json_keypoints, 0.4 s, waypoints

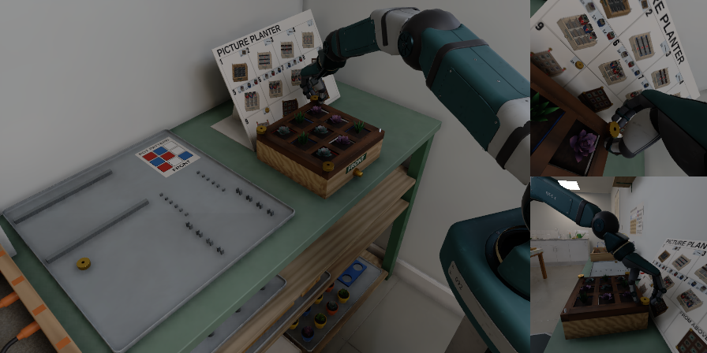R 66 -780 104, -22 -7 -97, 30 -95 0, 31, tips 15 24 124, 23 69 125, 6 70 125. Base. Camera 502 236 730, -20 -74 -65, -96 27 -1
{"arm": {"points": [93.0, -772.3, 221.1, 58.8, -756.4, 104.4, 74.0, -804.6, 104.3], "thumb": [15.0, 23.9, 123.9], "index": [23.4, 69.2, 125.1], "middle": [6.2, 69.7, 125.0]}, "base": [0.0, 0.0, 0.000]}

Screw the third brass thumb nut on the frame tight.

{"arm": {"points": [92.4, -771.4, 221.4, 59.5, -758.7, 104.7, 72.6, -800.6, 104.7], "thumb": [15.0, 27.9, 123.9], "index": [23.4, 65.2, 125.1], "middle": [6.2, 65.7, 125.0]}}
